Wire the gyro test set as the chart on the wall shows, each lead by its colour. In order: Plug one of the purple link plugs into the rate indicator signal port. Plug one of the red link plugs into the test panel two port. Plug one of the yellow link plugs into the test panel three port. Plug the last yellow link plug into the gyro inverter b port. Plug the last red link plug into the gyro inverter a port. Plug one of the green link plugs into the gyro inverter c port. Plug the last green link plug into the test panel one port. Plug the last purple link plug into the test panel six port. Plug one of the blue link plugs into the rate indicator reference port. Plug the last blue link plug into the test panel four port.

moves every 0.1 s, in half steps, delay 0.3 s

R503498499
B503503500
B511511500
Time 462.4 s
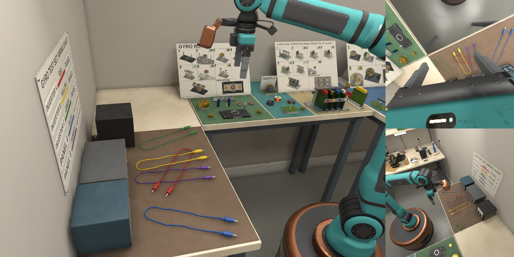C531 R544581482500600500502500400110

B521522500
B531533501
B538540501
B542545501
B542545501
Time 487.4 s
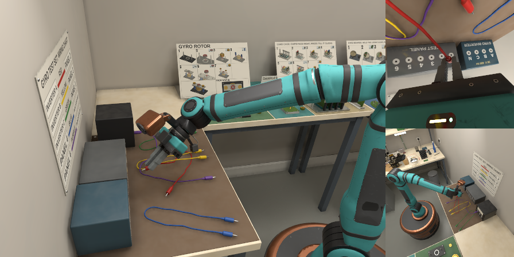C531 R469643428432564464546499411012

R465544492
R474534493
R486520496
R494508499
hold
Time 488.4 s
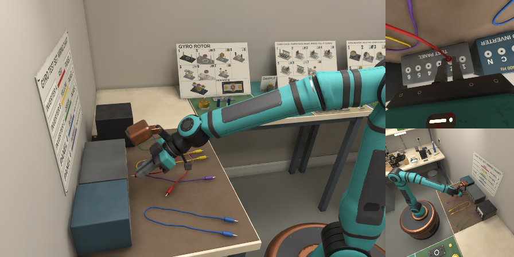C531 R461652427424563482523500403012

R491500499
R489498498
R486498496
R483496494
R481496493
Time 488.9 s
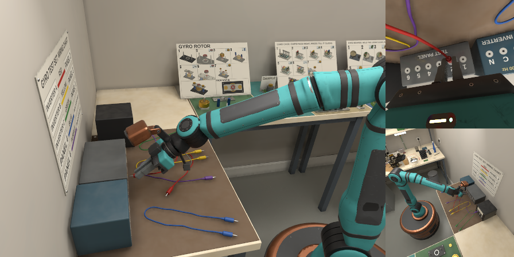C531 R459652427424562482523500403012

R476498492
R476498492
R481498493
R484498495
hold
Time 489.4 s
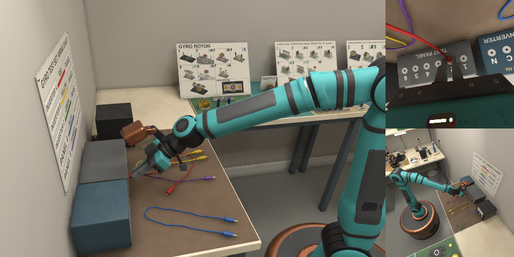C531 R457652426424563482523499403012

R492498497501500503500
hold
hold
hold
R498498496
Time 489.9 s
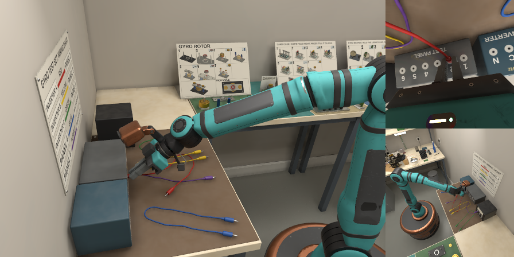C531 R455652426424563482523500403012

R503498499
hold
hold
hold
R503498499500500500511
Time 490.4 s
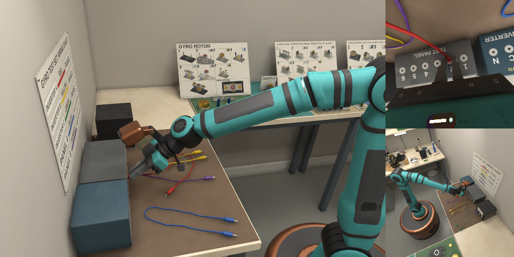C531 R455652426424562482523500403012

hold
hold
hold
R507488500
R518474502
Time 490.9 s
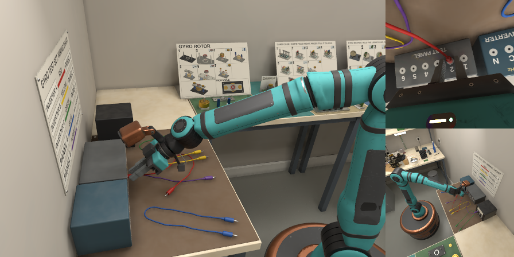C531 R456652426424562482523500403023

R534454510500504500500
R554434520501512498500
R564430530500522496500
R561438538500530493500
R552454545499538490500
R544466546499540490500
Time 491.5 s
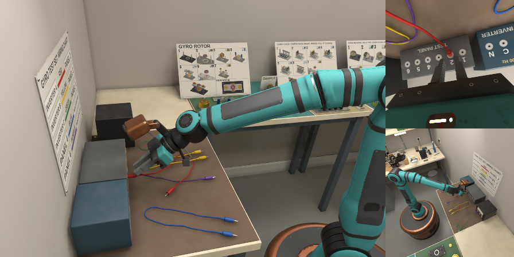C531 R463643429424563486517500401023

R540474546499542490500
R539476543499542490500
R539480543499544490500
R538482545498546492500
R541484547500548493500
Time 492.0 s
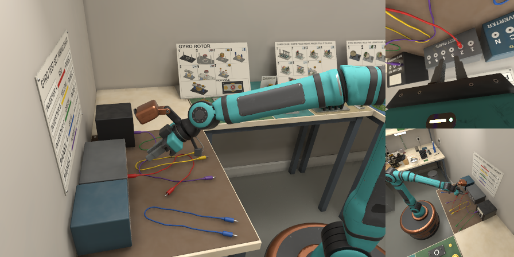C531 R470638437426568503494498400023

R543488548500550496500
R545492549502552497503
R548494551504554498500
R550498552504558498500
R553502555507564497500
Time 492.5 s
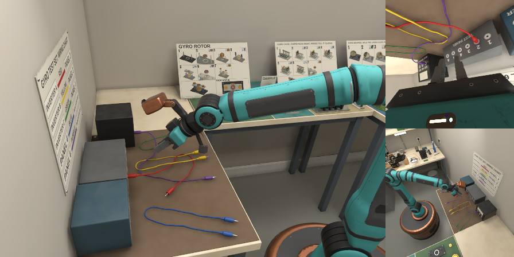C531 R479636446435571526461498408026

R553506555506572499500
R554510553507578500500
R555510548507584500500
R555512544507588500500
R554512538507592500500
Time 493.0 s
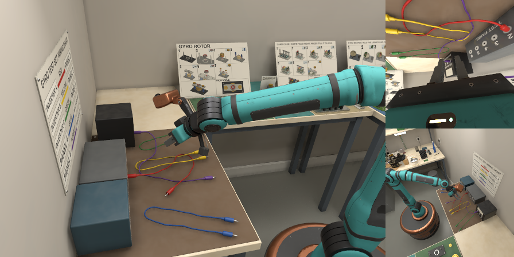C531 R487637455450571550430501429026

R551514535507592500500
R552514530506594499500
R551514525506592499500
R550514522506592499500
R548514518506592499500
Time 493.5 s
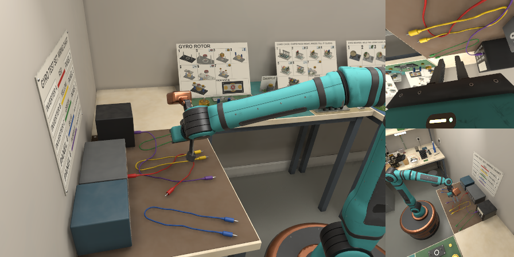C531 R498640464490569572401502484026

R548516514506594499500
R546518510504594498500
R545520507504594498500
R543522506503592495500
R542524505503592495500
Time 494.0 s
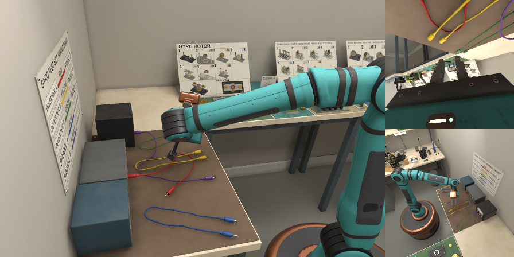C531 R505642467528567569407500537026

R538528503503590495500
R537532502501584494500
R531534500500574496500
R524536499500560496500
R517534499499542497500
